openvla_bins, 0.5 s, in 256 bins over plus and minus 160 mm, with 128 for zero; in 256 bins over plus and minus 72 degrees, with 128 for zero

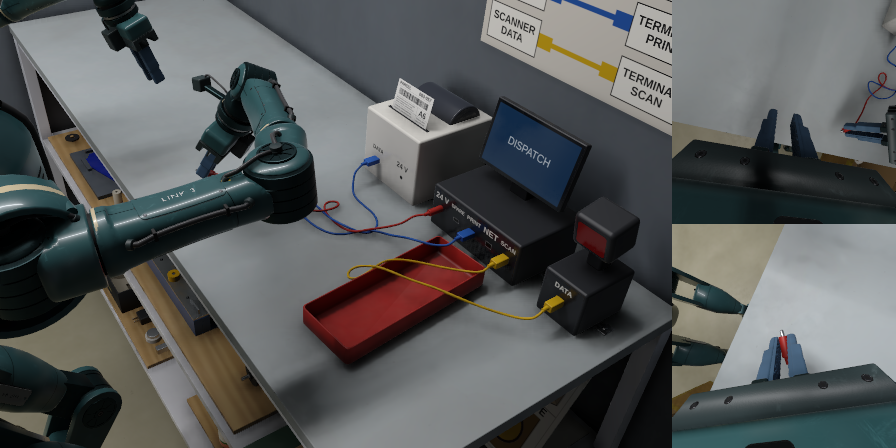R -231 -100 1229, -49 58 65, 35 -56 75, 11. L -345 -283 1303, 29 71 64, 63 36 -69, 20. Base. Camera 754, 3 -79 -61

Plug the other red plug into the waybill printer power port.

163 119 122 127 156 150 0 128 128 128 128 128 128 47 128 128 128
